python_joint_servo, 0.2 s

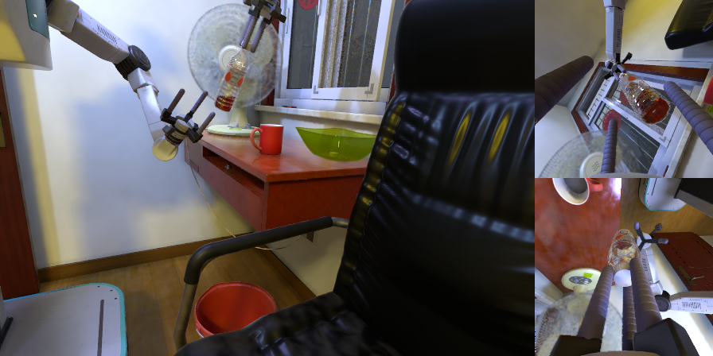R joints 99 18 97 67 79 116 55, 643 34 1116, -24 35 -91, -65 -75 -12, 30. L joints 69 42 49 96 114 -124 -62, 515 109 941, 39 -54 75, 45 -60 -66, 116. Torso joints 736. Camera 266 -842 947, 46 85 -26, 88 -47 6
right.servo_j([1.724, 0.312, 1.698, 1.175, 1.386, 2.021, 0.952])
right.gripper.move(0.030)
left.servo_j([1.197, 0.726, 0.861, 1.681, 1.997, -2.160, -1.085])
left.gripper.move(0.116)
torso.move(0.736)

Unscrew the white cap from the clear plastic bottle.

right.servo_j([1.651, 0.442, 1.784, 1.227, 1.510, 2.059, 1.006])
right.gripper.move(0.020)
left.servo_j([1.196, 0.726, 0.862, 1.681, 1.997, -2.161, -1.085])
